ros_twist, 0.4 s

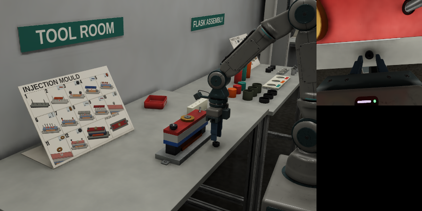R 393 -10 45, -1 1 -100, -7 -100 -1, 36. Base. Camera 48 1138 566, 44 -84 -32, -89 -46 0

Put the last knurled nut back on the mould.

twist: {linear: {x: -0.005, y: 0.002, z: -0.057}, angular: {x: 0.00, y: 0.00, z: -0.02}}
gripper: {position: 0.036}
cmd_vel: {linear: {x: 0.000, y: 0.000}, angular: {z: 0.000}}
